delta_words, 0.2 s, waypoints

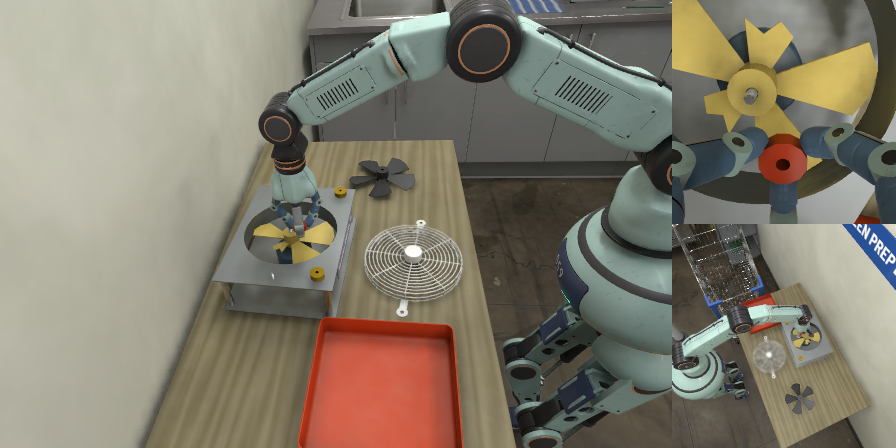R -121 624 721, 0 100 0, 92 0 -38, 24, tips 0 -20 146, 17 10 146, -18 10 146. Base. Camera 1563, -5 65 75, 100 7 0

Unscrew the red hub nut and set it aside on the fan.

R right 29 near 27 tipaway 0 close 14t500506498i493496497m507496497 B500500500
